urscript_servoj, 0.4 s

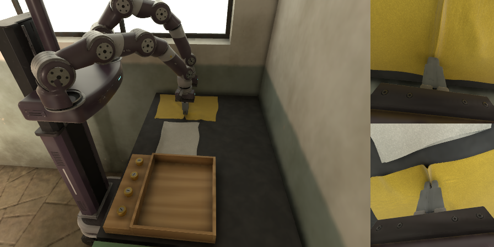R joints -46 76 8 54 0 41 -42, 427 185 23, 0 0 -100, -100 4 0, 2. L joints 24 42 50 64 1 24 64, 431 349 23, 0 0 -100, -100 4 0, 0. Torso joints 804. Base. Camera 542 -785 687, -10 79 -61, 99 11 -2
servoj([-0.7983, 1.3219, 0.1461, 0.9496, 0.0006, 0.7181, -0.7333]) # right
rq_move(249) # right
servoj([0.4123, 0.7344, 0.8797, 1.1194, 0.0091, 0.4110, 1.1090]) # left
rq_move(255) # left
set_torso([0.804])
set_base([0.000, 0.000, 0.0000])

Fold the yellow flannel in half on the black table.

servoj([-0.7987, 1.3092, 0.1462, 0.9580, 0.0008, 0.7248, -0.7323]) # right
rq_move(253) # right
servoj([0.4119, 0.7229, 0.8780, 1.1268, 0.0069, 0.4191, 1.1048]) # left
set_base([0.000, 0.000, 0.0001])
